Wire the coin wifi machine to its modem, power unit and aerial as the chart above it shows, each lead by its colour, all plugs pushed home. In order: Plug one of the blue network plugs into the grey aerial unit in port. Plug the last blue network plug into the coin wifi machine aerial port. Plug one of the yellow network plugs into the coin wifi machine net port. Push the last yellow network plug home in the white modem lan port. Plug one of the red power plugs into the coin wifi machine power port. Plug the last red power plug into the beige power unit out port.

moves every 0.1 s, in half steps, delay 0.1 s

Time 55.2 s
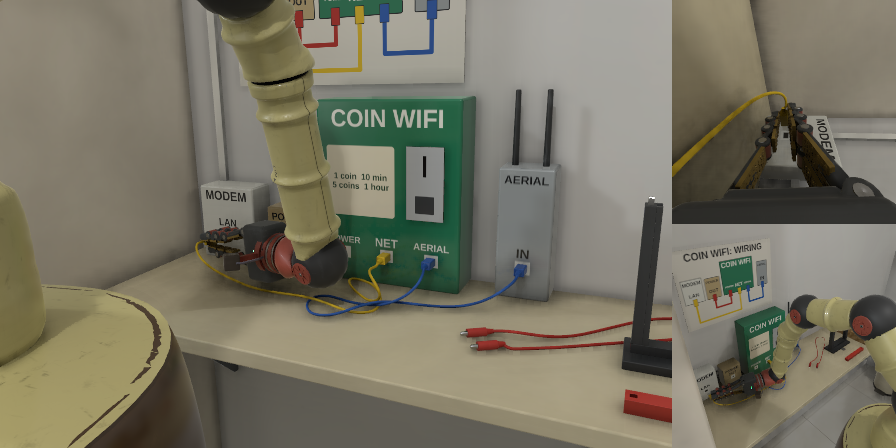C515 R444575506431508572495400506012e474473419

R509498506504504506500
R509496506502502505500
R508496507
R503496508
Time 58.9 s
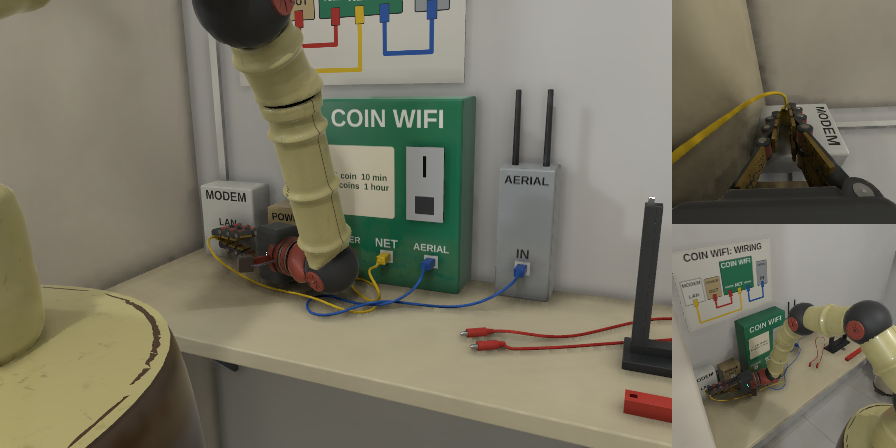C515 R448575512430502571499400502012e475480422

R500494496500500500500
hold
R500494496
hold
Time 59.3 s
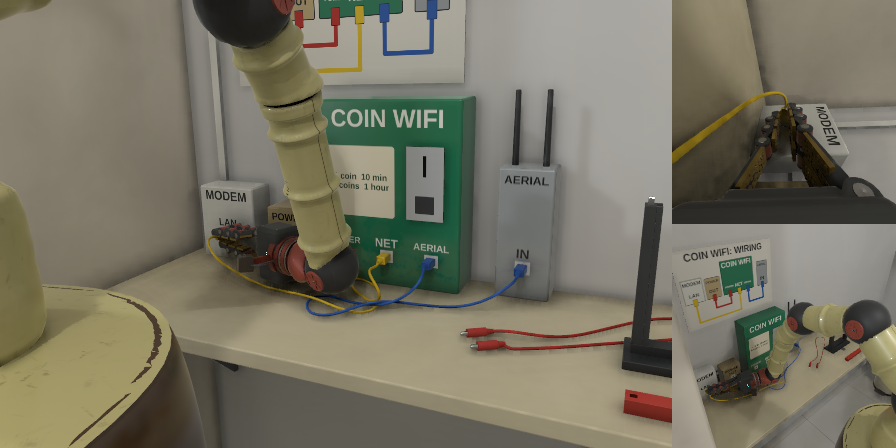C515 R448575512430502571499400502012e475479421

R500494496500500500514
R500494496502500501511
hold
hold
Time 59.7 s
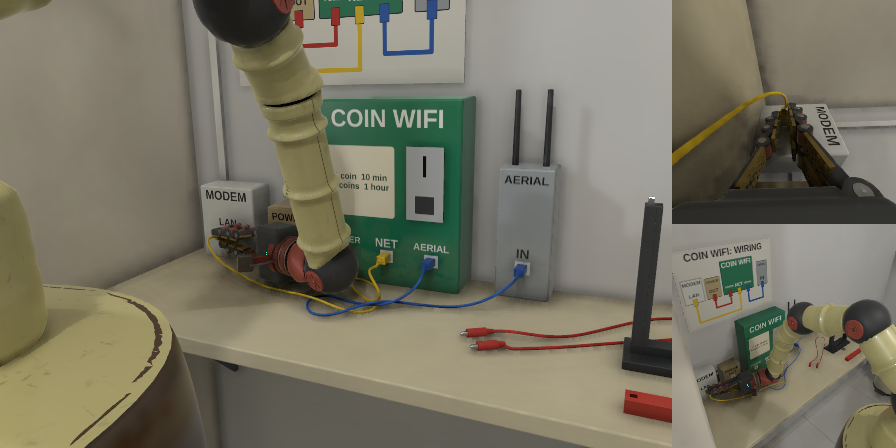C515 R448575512430502572499400502017e475479421

hold
hold
R499498497498500499500
R500498496496500499500
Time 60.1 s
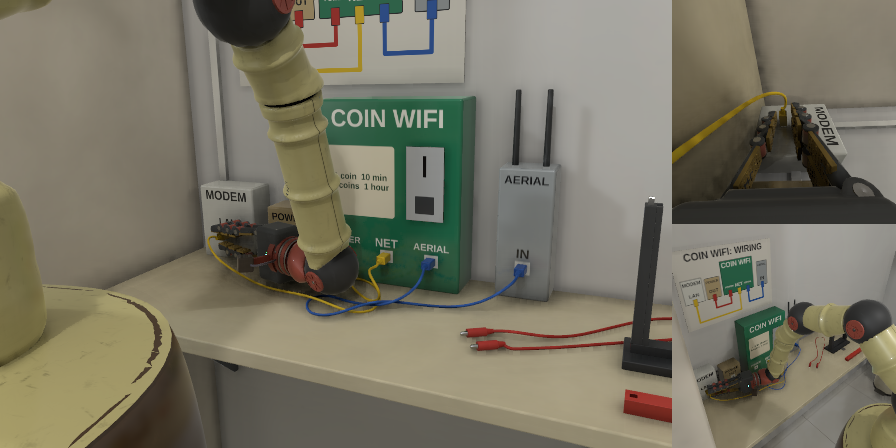C515 R448575512430502572499400502023e475479421

R498498495
hold
hold
R501496498500500500477
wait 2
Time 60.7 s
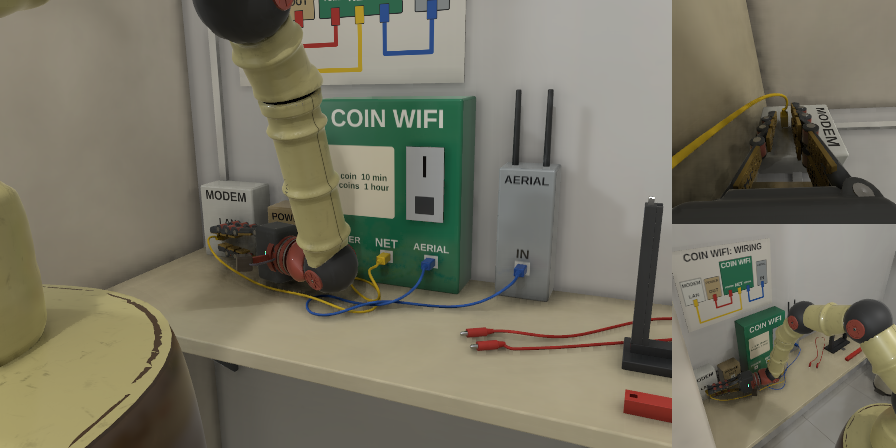C515 R447575512430503571499400504023e475478421

R499496497
hold
hold
hold
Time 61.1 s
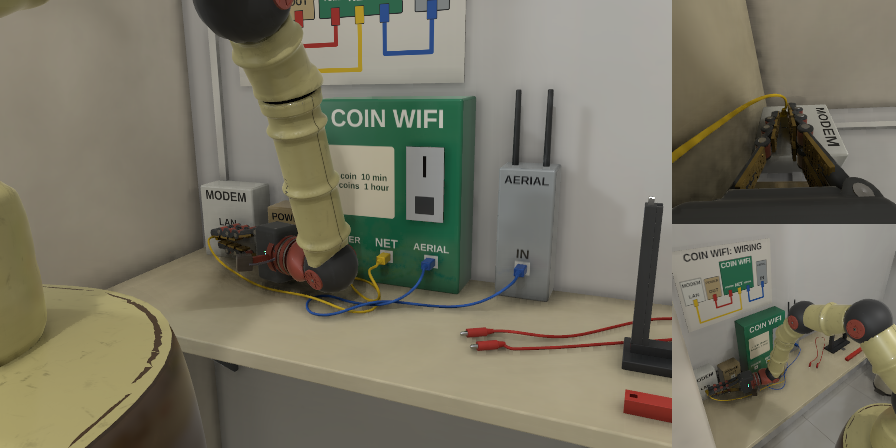C515 R447575512430503572499400504013e475478421

hold
hold
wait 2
R502496501
R504496501
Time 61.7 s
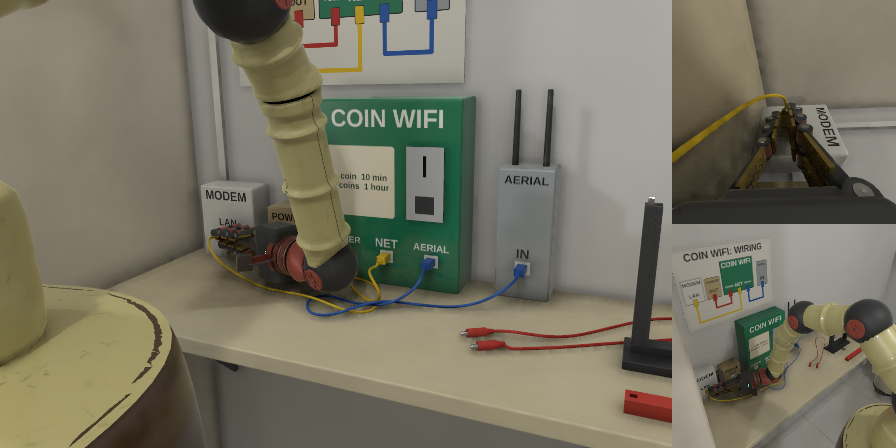C515 R447575512430503571499400504012e475478421

hold
R505496504
R504496506
hold
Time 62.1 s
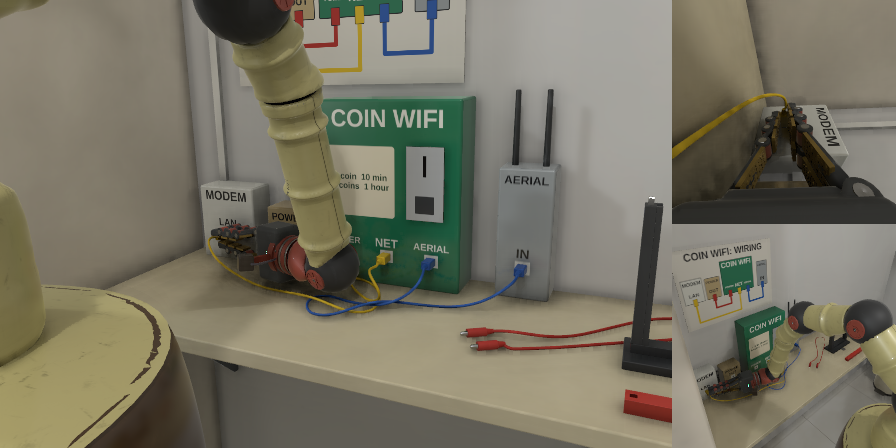C515 R447575512429503571499400504012e475479421

hold
R504496506
R504496506500500500500
hold
R506496507
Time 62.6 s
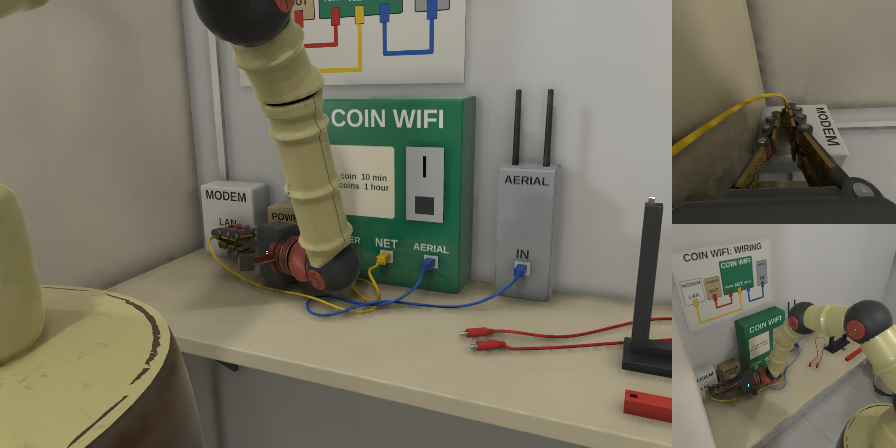C515 R448575512429503570499400503012e475479421

R505496509
R507496509
R506496511
hold
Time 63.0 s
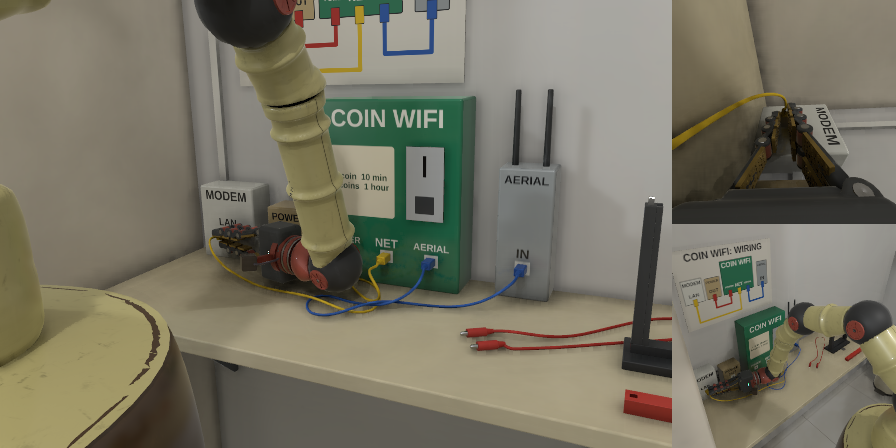C515 R448575512428503570499400503012e476480422

hold
R503496503500502500500
R500496496500500500500
R499496493
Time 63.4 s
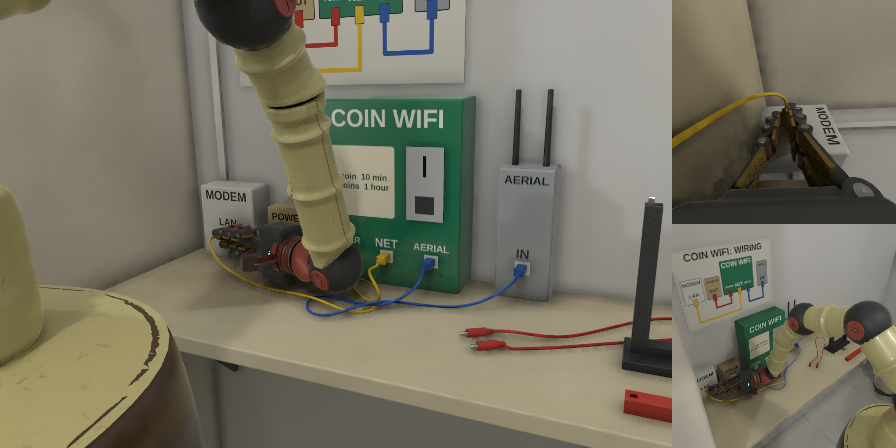C515 R448575512428503569499400503012e476480421

hold
hold
R500496494500498500514
R500496494500498500510
